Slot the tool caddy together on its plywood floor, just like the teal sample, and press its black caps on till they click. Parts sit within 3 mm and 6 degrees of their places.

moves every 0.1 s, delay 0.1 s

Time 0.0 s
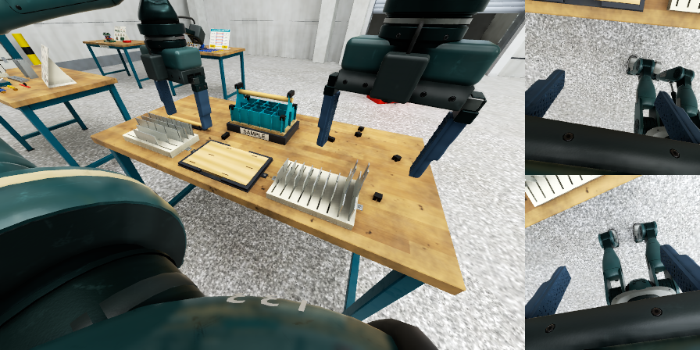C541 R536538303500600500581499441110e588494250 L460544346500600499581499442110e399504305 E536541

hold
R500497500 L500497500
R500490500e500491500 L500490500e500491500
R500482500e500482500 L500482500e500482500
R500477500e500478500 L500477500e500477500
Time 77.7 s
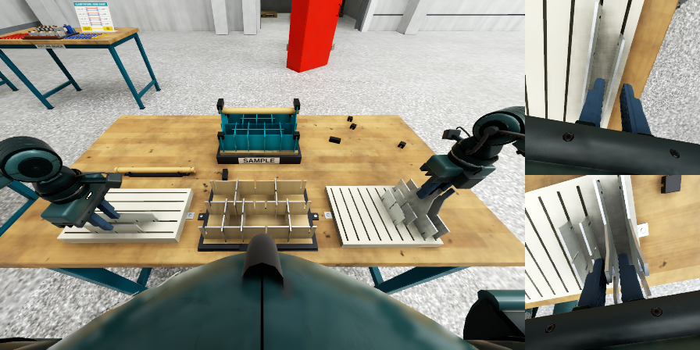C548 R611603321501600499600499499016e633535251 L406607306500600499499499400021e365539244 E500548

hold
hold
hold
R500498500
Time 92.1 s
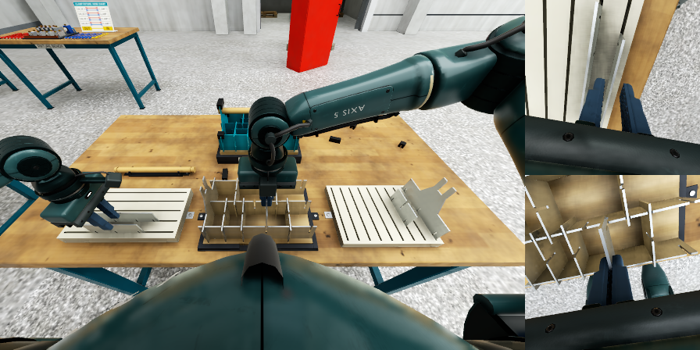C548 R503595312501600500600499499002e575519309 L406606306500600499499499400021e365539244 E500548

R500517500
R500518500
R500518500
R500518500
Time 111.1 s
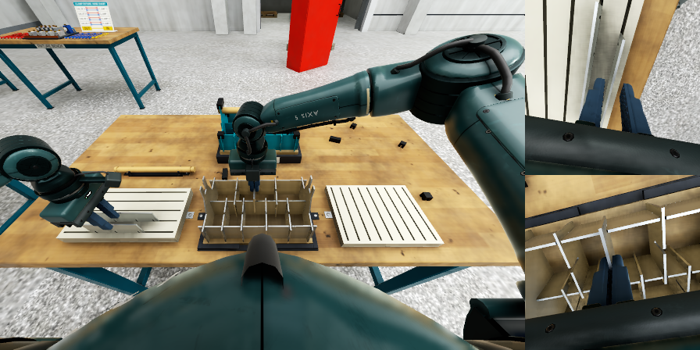C548 R495606331501600500600499500002e563524312 L406606306500600499499499400021e365539243 E500548

R500515500
R500509500
hold
hold
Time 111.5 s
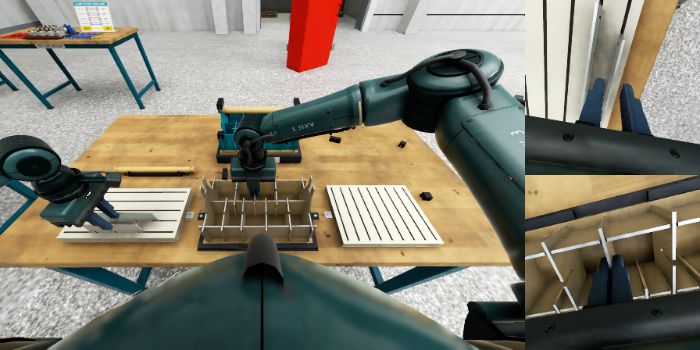C548 R495612331501600501600499500002e562528313 L406606306500600499499499400021e365539244 E500548

R500502500500500500518 L500509500
L500518500
L500521500
L500518500
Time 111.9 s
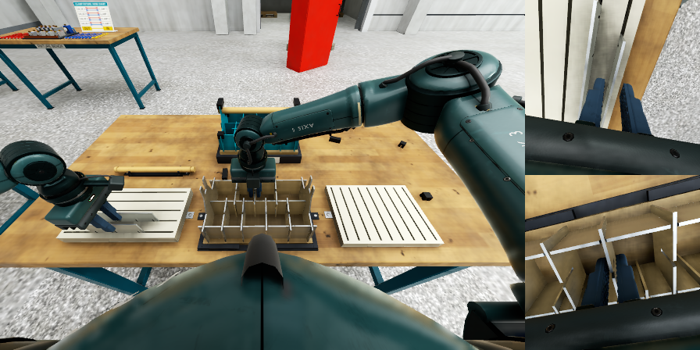C548 R495612331501600500600499500015e562528313 L406610306500600499499499400021e365540244 E500548

L500511500
hold
hold
L500499500500500500480
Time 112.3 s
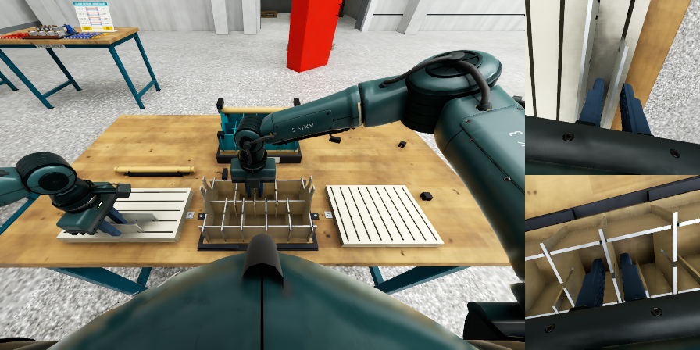C548 R495612331501600501600499500020e562528313 L406615306500600499499499400021e365540245 E500548

hold
hold
hold
R500498500
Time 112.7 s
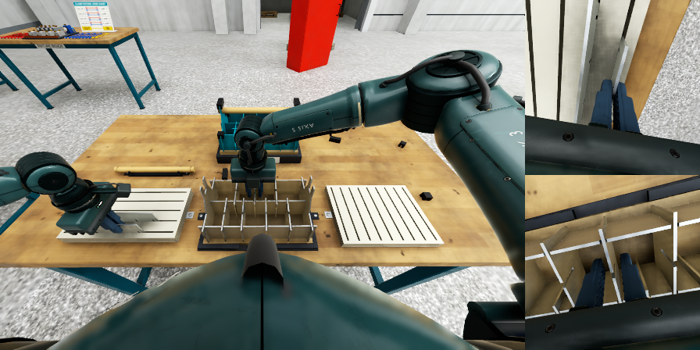C548 R495612331501600501600499500020e562528313 L406615306500600499499499400003e365540245 E500548

R500489500
R501478500
R504466500500501500500e508477495
R509458500500503500522
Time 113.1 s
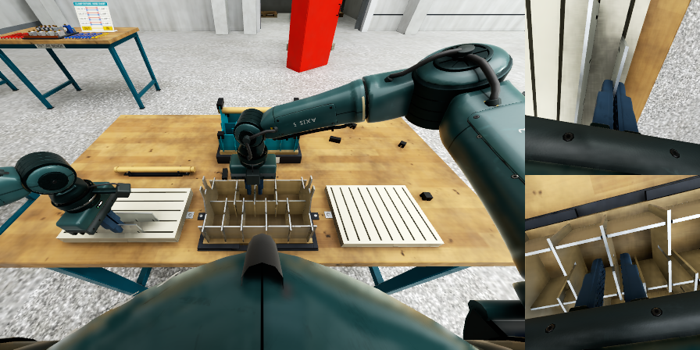C548 R496608331501600501600499500020e563525312 L406615306500600499499499400002e365540245 E500548

R522459501500508500500
R535465502499512500500
R543470503499514500500
R545474503500515500500 L500498500
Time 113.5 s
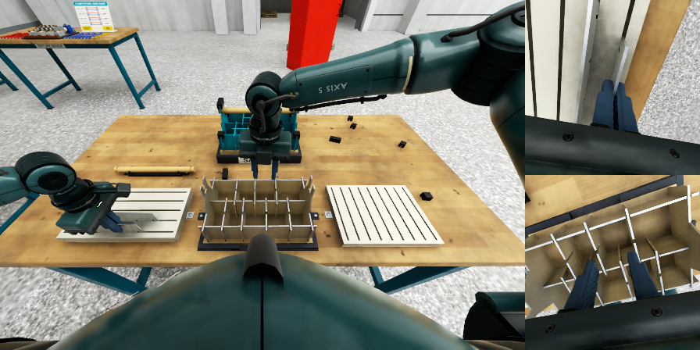C548 R505590331501600501599499489041e573515308 L406615306500600499499499400002e365540245 E500548

R547480502500516500500 L500490500
R549486502499516499500e539491479 L500478500
R551492503499517499500 L503465501
R552498503500517500500 L508457503
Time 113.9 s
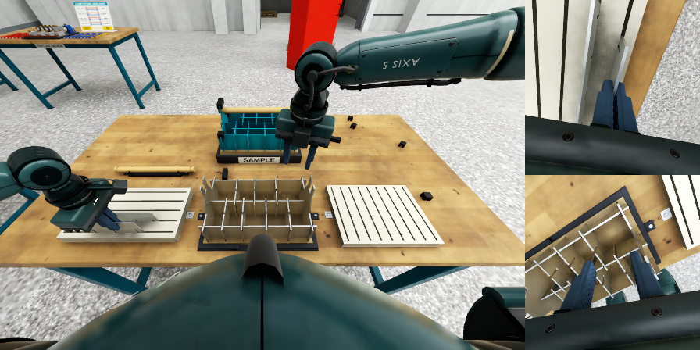C548 R525581332501600500594499466042e591510300 L406610306500600499499499400002e365540244 E500548

R552504503500517500500 L521458506
R551508504500517499500e532507477 L534464509
R550513503500517499500e528508478 L539468510e507499538
R549517503500517500500e527510477 L540469511
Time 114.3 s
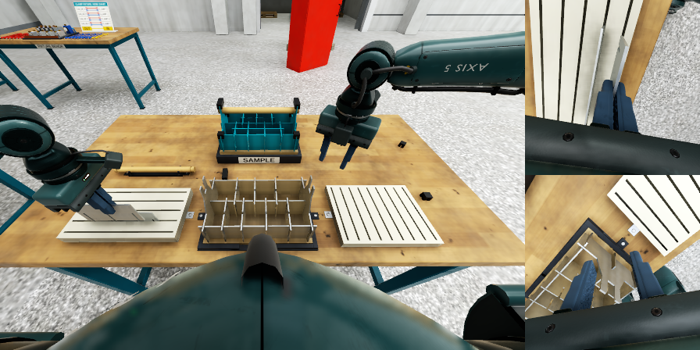C548 R548582333501600500582499442042e607512289 L414592308500600500499500400002e366539250 E500548

R549519503500516500500 L541469511
R549519503500516499500 L541469511
R549519503500516499500 L541469511
R548519503500516500500 L541471511
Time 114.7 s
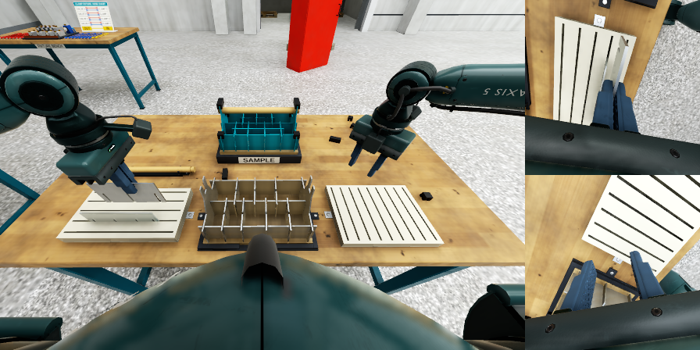C548 R570590334501600500565499424042e618518279 L432579313500600499499499400002e372538269 E500548

R548520503500516500500e517520481 L544477512e530487542
R548520503500516500500 L547484513e532487541
R549520502500516500500 L550491513e537485539
R549519503500516499500 L551496514e538482534
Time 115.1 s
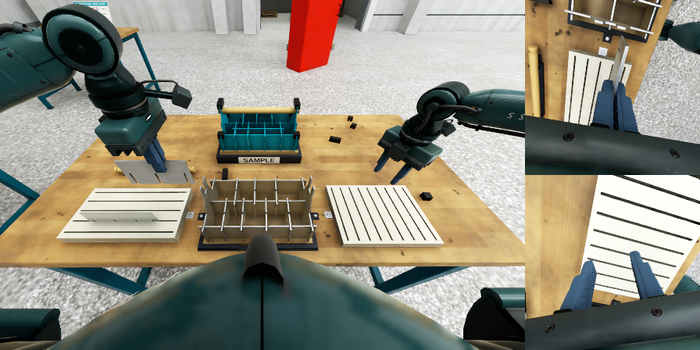C548 R591599335501600499544499410042e625526271 L451568318500600499499499400002e385533289 E500548

R548519503500516499500 L551499514e540486531
R548519503500516500500 L550501514
R548519502500516500500e504513494 L550504514
R548519502500516500500e503513495 L549509513
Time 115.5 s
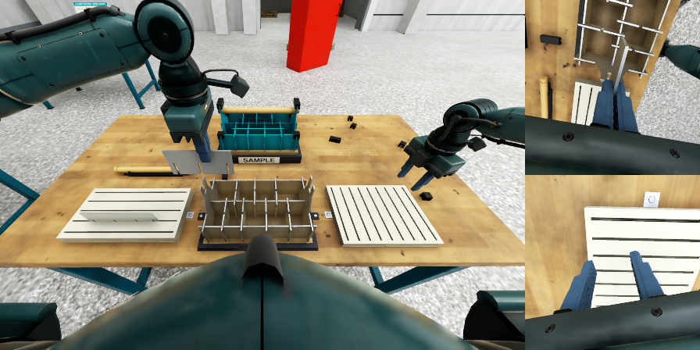C548 R612607336501600499521499402042e628530266 L474568323499600499499499400002e403527303 E500548

R547519503501515500500 L544521511
R543518503501514499500 L538531510
R531516502500511499500 L530539509
R519513502500507500500 L523540507
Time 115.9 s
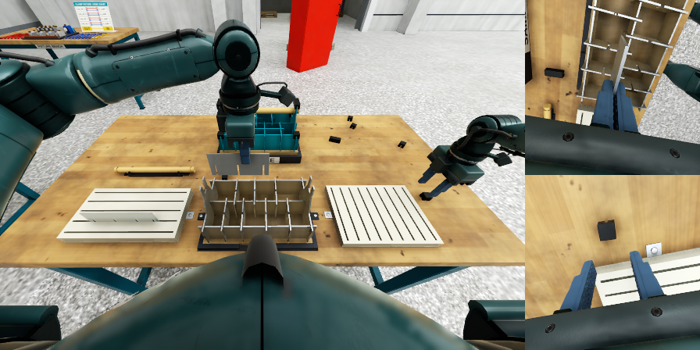C548 R633616336501600499498499400042e628535266 L493576328499600499499499400002e421530311 E500548

R509507501 L514534504
L506524502
L502513501
hold
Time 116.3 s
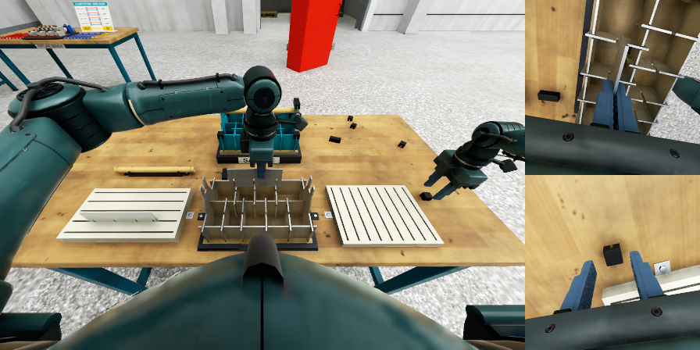C548 R638619337500600498492499400042e628537268 L500590330500600500499500400002e427538313 E500548

hold
hold
L499504500
L499508500e499500500
